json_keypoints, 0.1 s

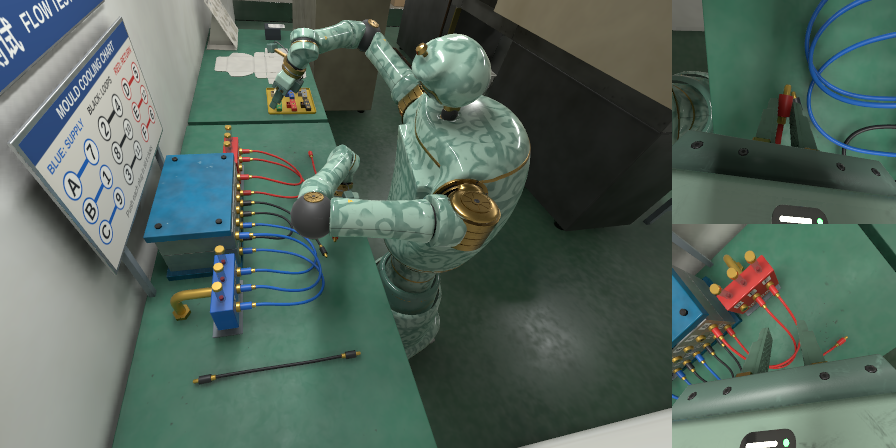R 526 -310 299, 44 -14 -88, -29 -96 1, 33. L 321 64 94, 3 46 -89, 100 -7 0, 17. Base. Camera 394 666 790, -8 -67 -74, -100 2 9
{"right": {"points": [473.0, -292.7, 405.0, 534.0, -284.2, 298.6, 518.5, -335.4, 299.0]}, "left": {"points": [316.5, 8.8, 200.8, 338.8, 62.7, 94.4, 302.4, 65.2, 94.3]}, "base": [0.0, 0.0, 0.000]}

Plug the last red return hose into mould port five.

{"right": {"points": [473.0, -292.7, 404.8, 534.0, -284.2, 298.4, 518.5, -335.4, 298.8]}, "left": {"points": [322.8, -3.8, 234.3, 345.1, 48.0, 127.9, 325.7, 52.7, 127.9]}}
